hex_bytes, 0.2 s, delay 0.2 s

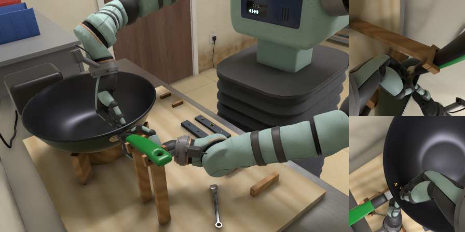R -142 380 548, 58 47 -67, -49 85 17, 0, tips 11 37 104, 18 42 105, 4 43 106. L -132 392 534, -69 -63 35, 70 -70 13, 0, tips 14 -29 90, 16 -45 91, 5 -37 61. Base. Camera 1397, -4 56 83, 100 7 0

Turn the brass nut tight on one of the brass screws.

8028047FD800800800FFF8008008008008008008008008007FD7F780A7E87FA858FFF8008008008008008008018007ED800800800
